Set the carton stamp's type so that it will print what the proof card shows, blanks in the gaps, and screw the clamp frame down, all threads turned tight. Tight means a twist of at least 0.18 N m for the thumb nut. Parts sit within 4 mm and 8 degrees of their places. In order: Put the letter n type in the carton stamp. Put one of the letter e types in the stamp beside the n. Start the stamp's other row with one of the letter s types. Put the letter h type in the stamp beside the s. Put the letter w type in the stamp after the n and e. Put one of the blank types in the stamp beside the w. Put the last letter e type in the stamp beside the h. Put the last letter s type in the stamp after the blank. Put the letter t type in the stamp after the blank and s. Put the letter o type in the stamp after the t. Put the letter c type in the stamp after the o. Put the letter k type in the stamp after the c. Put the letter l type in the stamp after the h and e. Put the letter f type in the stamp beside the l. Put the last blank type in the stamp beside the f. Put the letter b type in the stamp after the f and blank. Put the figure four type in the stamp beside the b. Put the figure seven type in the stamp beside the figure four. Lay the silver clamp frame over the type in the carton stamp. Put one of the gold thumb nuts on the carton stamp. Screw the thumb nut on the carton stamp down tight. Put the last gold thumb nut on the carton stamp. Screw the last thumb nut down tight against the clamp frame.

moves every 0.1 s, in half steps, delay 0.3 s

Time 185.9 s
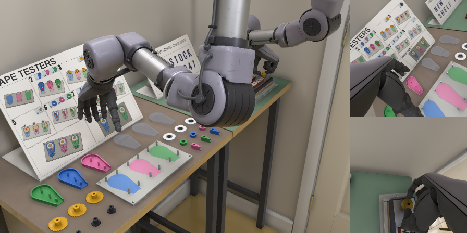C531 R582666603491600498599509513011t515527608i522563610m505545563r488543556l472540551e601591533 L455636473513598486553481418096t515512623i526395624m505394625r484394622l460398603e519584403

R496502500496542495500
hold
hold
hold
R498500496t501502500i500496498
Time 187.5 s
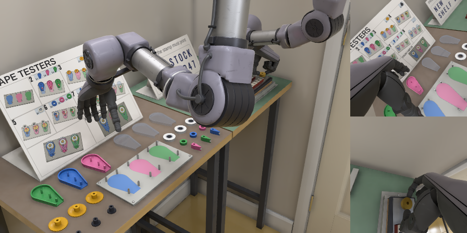C531 R582666603492599493589511543018t515523607i523568611m505545563r488543556l472540551e606592528 L455636473513598486553481418096t515512623i526395624m505394625r484394622l460398603e519584403

R499500503509392501500r500500504l500499504
R499500503508394503500l500499503
R500498504509400505500m500500501
R498498505510402509500
R499498503508408510500
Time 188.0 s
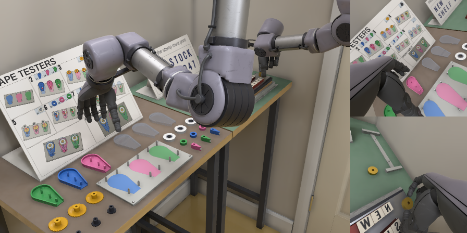C531 R582666603502600491510509599018t515523608i523570610m505543573r489540565l473538558e624591519 L454636473513598486553481418096t515512623i526395624m505394625r484394622l460398603e519584403

R499498503506416510500
R497498503504430509500
R499498503502460506500
hold
hold
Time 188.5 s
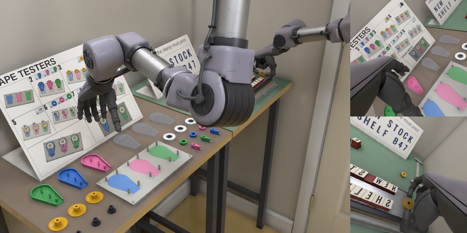C531 R582666604500600500429500570018t515523608i523570610m505543574r489540566l473538559e640585526 L455636473513598486553481418096t515512623i526395624m505394625r484394622l460398603e519584403

hold
Rt500502500i500498500
R500502500500498500500t500505500i499495500
hold
Ri499495500
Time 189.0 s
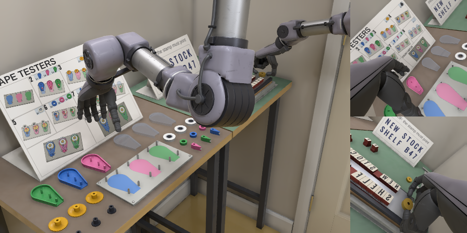C531 R582666604498600501418498557018t515523608i523570610m505543574r489540566l473538559e643583530 L455636473513598486553481418096t515512623i526395624m505394625r484394622l460398603e519584403

Rt500497500i499495500
Rt500497500i500499500
Rt501501499i500498498m500500499r500500499
R502502499500506500500t501504499i500496498m500500497r500500497l500500497
R502502499497534497500t501505499i500496498
